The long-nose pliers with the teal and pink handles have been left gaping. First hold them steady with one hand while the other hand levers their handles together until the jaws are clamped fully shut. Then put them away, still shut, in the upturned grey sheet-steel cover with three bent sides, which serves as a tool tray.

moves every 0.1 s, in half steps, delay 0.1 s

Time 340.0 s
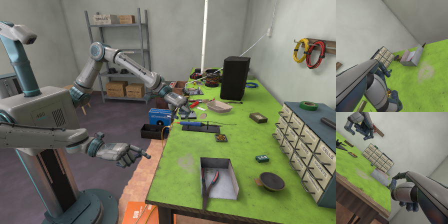C525 R467607367555583489582444484000t533578594i529610616m506529574r492526569l481529564e354544333 L515590422530595490428529563020t516479605i517424605m506464587r491468579l482468570e414522483

done
